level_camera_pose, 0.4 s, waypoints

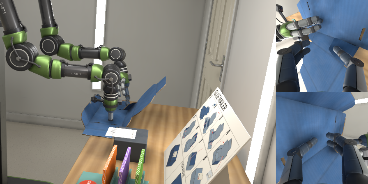R -75 471 1308, 1 65 76, -4 -76 65, 23, tips 0 -21 145, 12 19 147, -12 20 146. L -24 423 1376, 14 58 -80, 36 73 59, 62, tips 0 40 146, 12 -39 146, -12 -39 146. Base. Camera 503, 3 27 96, 100 -9 0
R481618577501565576496424565023t500500500i500500500m500500500 L494606594514558420536573559062t500500500i500500500m500500500 B500500500

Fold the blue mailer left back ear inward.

R481619577501565576497424565043t500480503 L496603592515559421535572560062t500499500
